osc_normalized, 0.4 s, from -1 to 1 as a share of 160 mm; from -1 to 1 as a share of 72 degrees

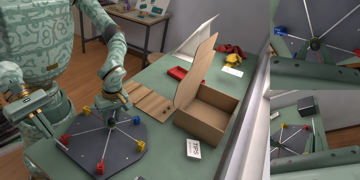R 495 -249 160, 82 0 -57, 0 -100 0, 3. L 541 -31 72, 1 1 -100, -44 -90 -1, 38. Base. Camera 863 -413 596, -42 68 -60, 81 58 9

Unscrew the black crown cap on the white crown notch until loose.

[0.000, 0.000, 0.000, 0.000, 0.000, 0.000, 1.00, 0.002, -0.001, 0.001, 0.007, 0.000, -0.602, 0.31, 0.000, 0.000, 0.000]
